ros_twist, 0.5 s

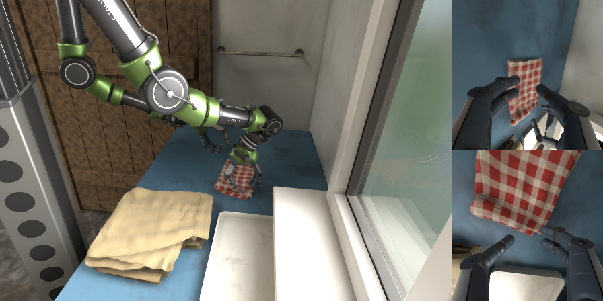R 500 -130 54, 4 -1 -100, 98 -19 4, 42, tips 0 -30 146, 12 29 147, -12 29 147. L 502 90 92, 57 -40 -72, 58 -42 70, 27, tips 0 23 146, 12 -21 147, -12 -21 147. Base. Camera 173 -811 597, 32 82 -48, 94 -35 2

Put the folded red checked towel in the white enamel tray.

right_twist: {linear: {x: -0.011, y: 0.014, z: 0.009}, angular: {x: 0.00, y: -0.01, z: 0.53}}
right_gripper: {position: 0.042}
right_thumb: {thumb_x: 0.000, thumb_y: 0.000, thumb_z: 0.000}
right_index: {index_x: 0.000, index_y: 0.000, index_z: 0.000}
right_middle: {middle_x: 0.000, middle_y: 0.000, middle_z: 0.000}
left_twist: {linear: {x: 0.000, y: 0.000, z: 0.000}, angular: {x: 0.00, y: 0.00, z: 0.00}}
left_gripper: {position: 0.027}
left_thumb: {thumb_x: 0.000, thumb_y: 0.000, thumb_z: 0.000}
left_index: {index_x: 0.000, index_y: 0.000, index_z: 0.000}
left_middle: {middle_x: 0.000, middle_y: 0.000, middle_z: 0.000}
cmd_vel: {linear: {x: 0.000, y: 0.000}, angular: {z: 0.000}}
